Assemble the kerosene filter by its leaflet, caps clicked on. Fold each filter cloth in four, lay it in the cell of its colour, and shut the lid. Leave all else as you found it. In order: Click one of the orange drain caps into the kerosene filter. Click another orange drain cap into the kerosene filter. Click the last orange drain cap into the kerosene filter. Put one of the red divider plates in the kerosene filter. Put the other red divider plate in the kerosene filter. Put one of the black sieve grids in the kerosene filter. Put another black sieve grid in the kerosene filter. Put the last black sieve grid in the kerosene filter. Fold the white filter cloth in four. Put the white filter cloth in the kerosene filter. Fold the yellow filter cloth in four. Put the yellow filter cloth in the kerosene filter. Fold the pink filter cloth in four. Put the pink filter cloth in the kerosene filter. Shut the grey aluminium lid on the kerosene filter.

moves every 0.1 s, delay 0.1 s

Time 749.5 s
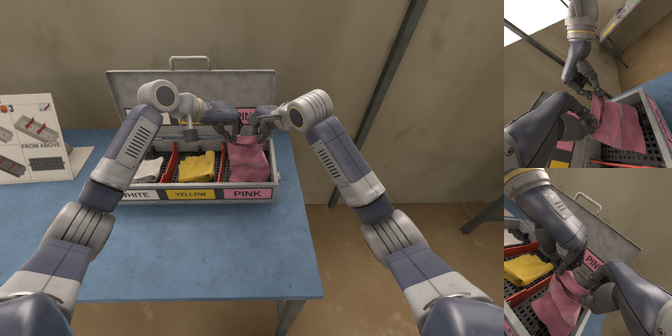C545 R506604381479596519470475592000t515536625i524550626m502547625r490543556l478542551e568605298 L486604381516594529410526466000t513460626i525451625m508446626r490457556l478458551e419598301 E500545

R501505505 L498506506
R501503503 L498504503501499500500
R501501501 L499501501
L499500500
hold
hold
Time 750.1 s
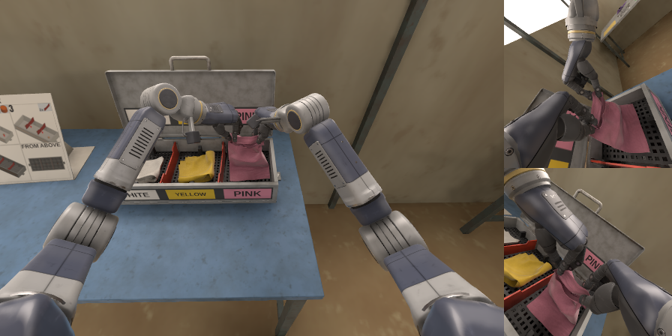C545 R506606384479596521470474592000t515536625i524550626m502547625r490543556l478542551e567606298 L486606383516594530410527466000t513460626i525451625m508446626r490457556l478458551e420599301 E500545

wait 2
R501500500 L499501500
R501501501 L499502501501500501500
R501503503 L499503503
R501505506 L499505505
R501507508501501500500 L499507507501500500500
R501508509 L499509509
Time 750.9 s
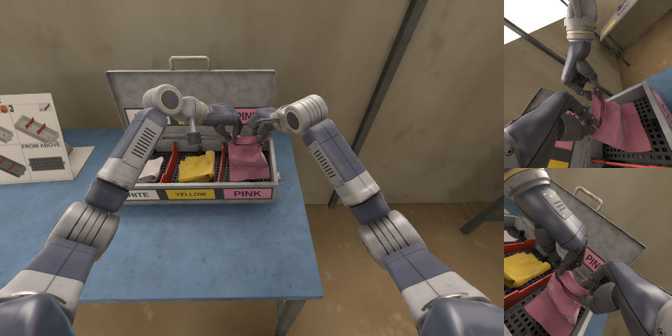C545 R506608386480596521470474592000t515536625i524550626m502547625r490543556l478542551e567606298 L486608386516594531410527466000t513460626i525451625m508446626r490457556l478458551e421599302 E500545

R501509509502500501500 L498509510e503497503
R501508510 L498509509501499500500e502497503
R501509511 L499509509502500501500
R500508511501500500500 L499510510502500501500
R501509510 L498509510
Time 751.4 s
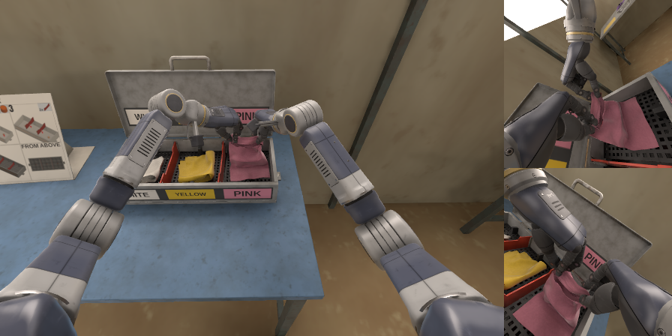C545 R506613392479595522470472591000t515536625i524550626m502547625r490543556l478542551e566606298 L486613391516593533410527467000t513460626i525451625m508446626r490457556l478458551e422598302 E500545

R501509510501500500500 L498509510
R501509511 L499509509
R501509510501500500500e498496503 L499509509
R501509510e498496503 L498509509
R501509509e497496503 L499509508
